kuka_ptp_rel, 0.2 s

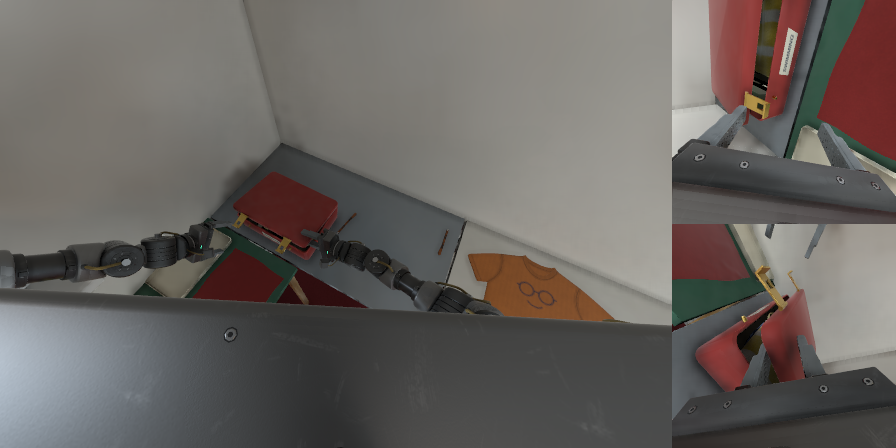R joints 16 5 -55 66 -14 8 -66, 460 129 131, 41 88 -24, 29 12 95, 36. L joints 38 72 -95 104 5 -15 -22, 429 413 158, 57 -29 -77, -68 35 -64, 100. Torso joints 945. Base. Head 3 61. Camera 116 4 862, 48 3 -88, 5 -100 0

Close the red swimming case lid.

R: PTP_REL {A1 0.01, A2 -0.06, A3 -0.64, A4 -0.97, A5 0.56, A6 0.78, A7 -1.42}
R: GRIP(36.1)
